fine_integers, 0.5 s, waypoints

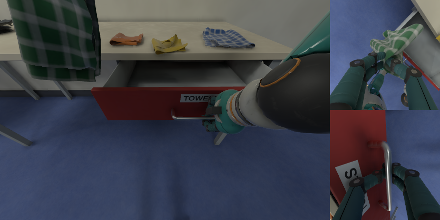R 403 -132 690, 59 2 -81, -81 0 -59, 0, tips 0 0 141, 12 3 145, -12 3 146. L 413 198 1003, 0 1 -100, 66 -75 -1, 0, tips 0 10 147, 12 -6 147, -12 -6 148. Base. Head 0 46. Camera 181 0 945, 70 0 -72, 0 -100 0
40264,-13186,68987,-18574,18531,-5874,0,0,-26,14094,1152,279,14533,-1151,323,14552,41339,19772,100344,-29312,-11097,-59,0,0,962,14732,1151,-614,14729,-1152,-624,14758,0,0,0,4,7981

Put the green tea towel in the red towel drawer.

39865,-13171,69136,-18645,18577,-5833,0,0,1637,13009,1151,-1598,13516,-1151,-1411,13530,41288,19804,100381,-29320,-11100,-71,0,0,-630,14026,1151,422,14282,-1152,453,14277,-2147,-1,-4,4,7977
